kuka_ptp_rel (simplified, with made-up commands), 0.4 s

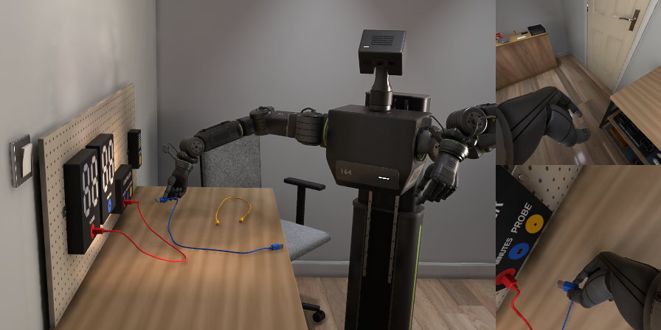R joints 96 125 -109 101 93 -48 126, 288 -630 81, 86 21 -46, -34 -42 -84, 2, tips 14 28 104, 13 48 105, 5 38 53, -8 36 47, -19 35 43. L joints -3 113 17 133 98 -54 91, 419 233 281, 1 -55 -84, -87 -41 26, 13, tips 12 -21 104, 13 -57 105, 6 -36 62, -8 -34 55, -18 -32 50. Torso joints 678. Base. Camera 1671 558 654, -82 -52 -24, -54 84 3

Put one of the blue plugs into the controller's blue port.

R: PTP_REL {A1 7.66, A2 0.60, A3 -4.59, A4 -5.70, A5 10.59, A6 2.12, A7 -0.32}
R: GRIP(0.2)
R: SET_index({index_x 0.9, index_y 0.1, index_z 0.5})
R: SET_little({little_x 0.8, little_y 0.0, little_z 1.1})
L: PTP_REL {A1 -0.01, A2 -0.03, A3 -0.05, A4 0.04, A5 -0.09, A6 0.03, A7 0.04}
L: GRIP(12.7)
